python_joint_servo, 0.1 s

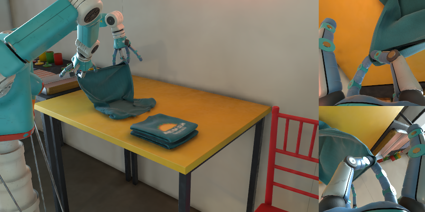R joints 129 23 -107 104 -10 14 124, 314 170 185, -14 70 -70, -14 68 72, 0, tips 0 -7 122, 75 0 122, 0 7 121, -75 0 122. L joints 86 67 -68 89 -89 84 -88, 564 318 183, 24 -4 -97, -61 -78 -12, 0, tips 0 7 122, 75 0 122, 0 -7 121, -76 0 122. Torso joints 373. Base. Camera 205 -1201 534, 31 88 -36, 94 -33 -1
right.servo_j([2.243, 0.408, -1.869, 1.816, -0.166, 0.241, 2.165])
right.gripper.move(0.000)
right.move_thumb(0.000, -0.007, 0.122)
right.move_index(0.075, 0.000, 0.122)
right.move_middle(0.000, 0.007, 0.121)
right.move_ring(-0.075, 0.000, 0.122)
left.servo_j([1.502, 1.177, -1.182, 1.550, -1.548, 1.462, -1.540])
left.gripper.move(0.000)
left.move_thumb(0.000, 0.007, 0.122)
left.move_index(0.075, 0.000, 0.122)
left.move_middle(0.000, -0.007, 0.121)
left.move_ring(-0.076, 0.000, 0.122)
torso.move(0.373)
base.move(0.000, 0.000, 0.000)

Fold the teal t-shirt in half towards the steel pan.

right.servo_j([2.244, 0.412, -1.871, 1.820, -0.165, 0.238, 2.166])
right.move_thumb(0.000, 0.000, 0.118)
right.move_index(0.076, 0.000, 0.121)
right.move_middle(0.000, -0.003, 0.115)
left.servo_j([1.505, 1.168, -1.182, 1.544, -1.550, 1.463, -1.537])
left.move_thumb(0.000, 0.001, 0.119)
left.move_middle(0.000, 0.002, 0.116)
base.move(0.000, 0.000, 0.002)
